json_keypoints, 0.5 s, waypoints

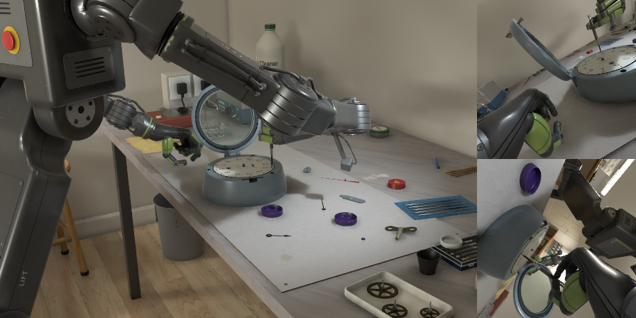R 463 -203 151, 39 91 -15, -92 38 -7, 0, tips 18 36 107, 19 52 108, 7 45 63, -10 43 56, -22 42 51. L 449 44 25, 16 -34 -93, -83 47 -31, 3, tips 17 -34 107, 18 -60 107, 6 -43 74, -10 -40 66, -21 -39 59. Base. Camera -638 -989 554, 74 59 -33, 61 -79 -4
{"right": {"points": [416.6, -312.3, 170.1, 472.3, -207.1, 152.2, 453.9, -199.5, 150.8], "thumb": [17.7, 36.2, 106.6], "index": [19.2, 52.1, 107.8], "middle": [6.7, 45.5, 62.6], "ring": [-10.2, 42.9, 56.2], "little": [-21.9, 41.9, 51.2]}, "left": {"points": [429.9, 84.4, 136.3, 439.3, 49.1, 21.5, 458.0, 38.5, 28.5], "thumb": [17.4, -33.9, 106.6], "index": [18.3, -59.7, 107.4], "middle": [6.1, -43.4, 74.2], "ring": [-10.0, -40.2, 66.2], "little": [-21.4, -39.3, 59.4]}, "base": [0.0, 0.0, 0.000]}

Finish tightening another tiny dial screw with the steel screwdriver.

{"right": {"points": [413.3, -312.6, 170.8, 469.0, -207.3, 153.0, 450.6, -199.7, 151.6], "thumb": [19.2, 48.3, 101.5], "index": [23.2, 36.1, 92.8], "ring": [-10.7, 42.5, 55.6], "little": [-21.2, 41.0, 51.9]}, "left": {"points": [430.0, 84.4, 136.3, 439.2, 49.2, 21.4, 458.1, 38.4, 28.5], "thumb": [17.3, -33.7, 106.7], "index": [18.2, -59.8, 107.5], "middle": [6.0, -43.3, 73.4], "little": [-21.1, -39.3, 59.5]}}
